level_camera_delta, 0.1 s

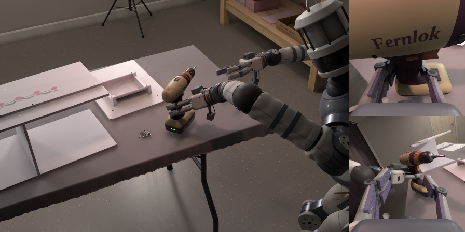R 157 860 1453, -87 -1 -49, -45 38 81, 70. L -38 946 1358, -81 49 32, 47 20 86, 46. Camera 1069, -3 59 81, 100 5 0

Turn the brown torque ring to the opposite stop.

R501499500500500500500 L503512501501491500490
